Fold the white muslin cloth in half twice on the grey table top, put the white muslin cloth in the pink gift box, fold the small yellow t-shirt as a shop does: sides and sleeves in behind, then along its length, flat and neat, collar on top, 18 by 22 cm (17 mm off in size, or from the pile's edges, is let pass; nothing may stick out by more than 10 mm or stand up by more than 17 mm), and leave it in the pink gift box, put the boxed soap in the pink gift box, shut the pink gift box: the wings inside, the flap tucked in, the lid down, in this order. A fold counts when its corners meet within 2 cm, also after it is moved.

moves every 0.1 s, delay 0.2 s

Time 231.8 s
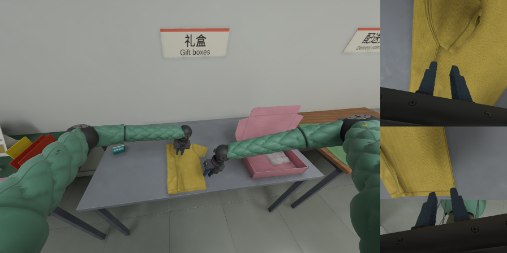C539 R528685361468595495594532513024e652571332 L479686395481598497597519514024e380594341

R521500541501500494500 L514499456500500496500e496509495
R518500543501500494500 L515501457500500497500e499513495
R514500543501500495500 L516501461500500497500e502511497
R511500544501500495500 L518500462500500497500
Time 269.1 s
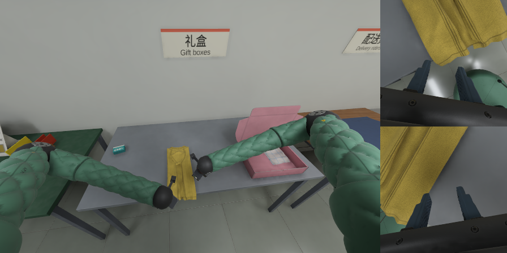C539 R512686359484591538556477580045e632579347 L470689326502591541579524444046e353597322

R504500474510489498500 L497499494510511505500
R502501478511491496500 L499500496510510507500
R501501481513493495500 L500500497511508509500e510513503
R499503481514493494500e491524499 L500501497511507510500e508523496
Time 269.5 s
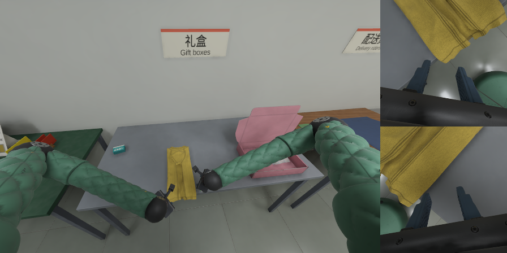C539 R514686348478585548542464583045e635583345 L468689324504585553567537435046e353596323

R498505481514494493500e492532495 L500503496511507511500e506529491
R498506481514495493500e490532496 L500504497511507511500e506528490
R497507482514495493500e489533495 L501506497511507510500e506528490
R496508483514494493500e491537491 L501507497512507510500e507527489
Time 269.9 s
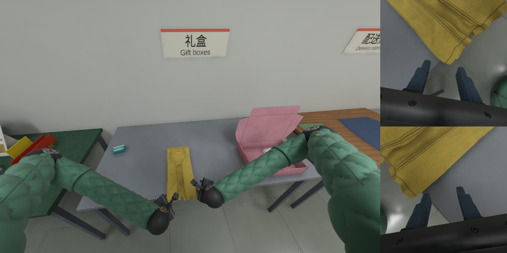C539 R513688341481576562530444577045e632595343 L468691323498576565553556436046e356608320

R495510484514494493500e493540486 L502508497512507510500e506527488
R494511485514494493500e493539484 L502508497511507511500e506526487
R493512485514494493500e493539484 L503510498511506511500e505526486
R492512486514494494500e492537483 L503510498511507510500e505524485
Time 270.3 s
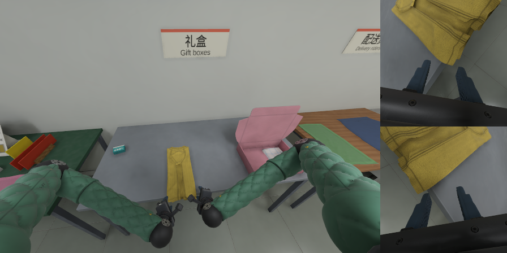C539 R512692335482566573519430568045e629607340 L469694323495565575539571441046e358616317

R491513487514494494500e492535483 L504511498511507510500e505523486
R490513489514494493500e492533482 L504511499511507510500e506521487
R489514490514494493500e491532481 L506513499512507510500e507522487
R489513491514495494500e492529482 L506512499511507510500e506520486
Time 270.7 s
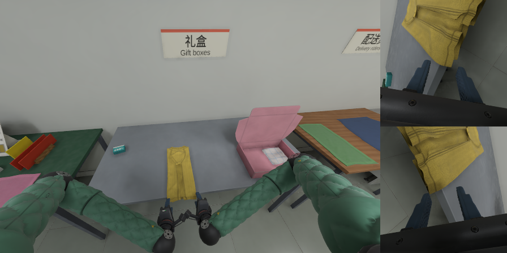C539 R508698330481550584505415552045e625627331 L471699323494550586519585452046e362630310

R491510493511496495500e494522485 L505510499508505508500e504516488
R494506496507497497500e497514490 L503506499505503505500e501510491
R496503498e499506495 L502503499503502502500e500505496
R499501499501499500500
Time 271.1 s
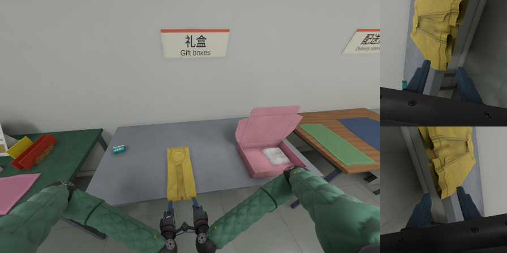C538 R504703328479539590496408539045e623636325 L472703323495539592507592461046e363636305

hold
hold
hold
hold
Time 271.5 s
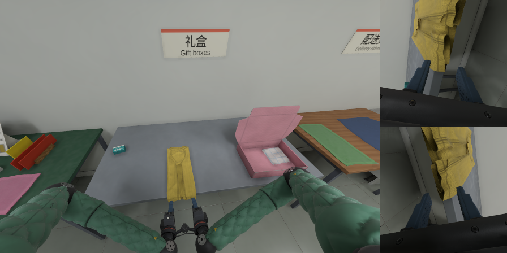C538 R504703327478537590495407537045e623638324 L473704323496538593505593462046e364637304

hold
L499498500
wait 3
R499500501500500500504 L500501500500500500504e498502496
R499502504500500499510 L500502503500500500509e496504491
R499503506 L499503505e495505489
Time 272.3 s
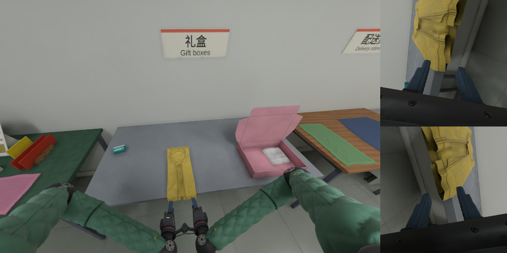C538 R504704327478537590495407537045e623638324 L473704323496538592505593462046e363637304

R498503507500500500507 L500502507501500500500e495504490
R498503508 L500502508e495503491
R498502509 L499501509e495502492
R499501510 L498502509e494502491
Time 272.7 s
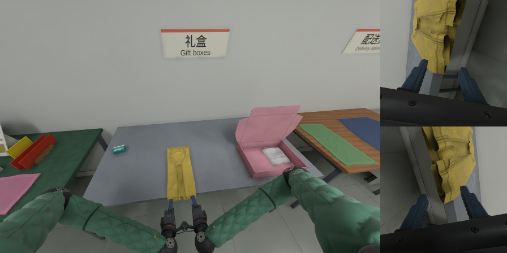C538 R503705330478538590494407537057e622637324 L473705326495537593505593463055e361639300

R499500510 L498501509500500500503e495502492
R499499509 L499500509
R498500509 L499499509
R498499509 L499499509
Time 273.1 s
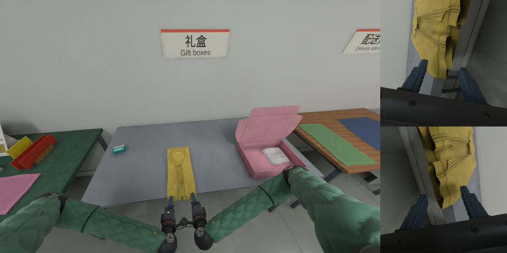C538 R502706335478537590494407537057e622636326 L472706331495537593505593463058e359640296

R499498509 L499498509
R500496507 L499496508
R499494506 L499493506
R499491503 L500491502
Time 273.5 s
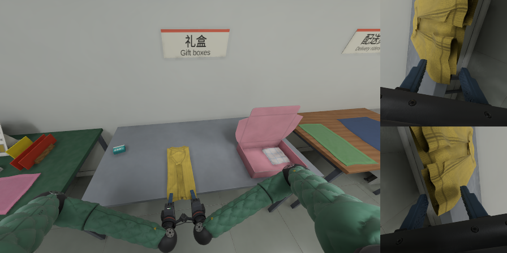C538 R502706339478538590494407537057e622635327 L471706334495537593505593463058e358639297

R500489500e500494505 L500489499
R501488497e500494504 L500489497
R500488496 L500489497
R501489497 L500489497
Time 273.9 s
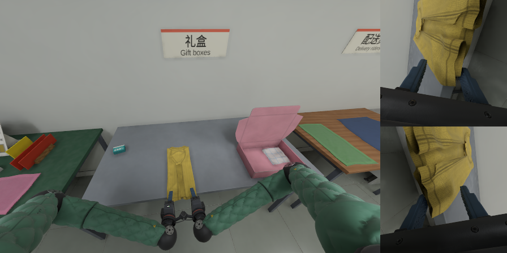C539 R502702340478538590494407537057e622633328 L471702335496537593505593463058e357638297

R501490498 L501489498
R501491498 L501491498e500496505
R500494499 L501494499
R500496500 L500496499
